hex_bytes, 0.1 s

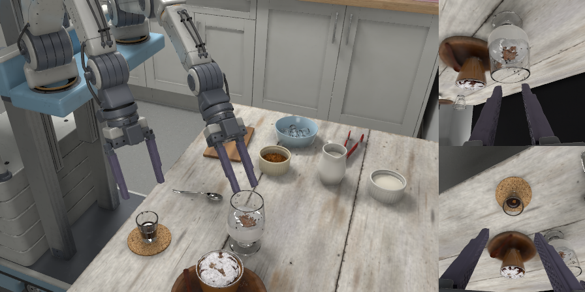R -159 558 688, 22 94 -27, 78 0 63, 72. L 53 555 689, 34 66 -67, 89 0 45, 31. Camera 719, 0 56 83, 100 0 0

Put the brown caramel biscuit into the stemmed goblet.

80080080080080080019C7B680175A8008008009D6
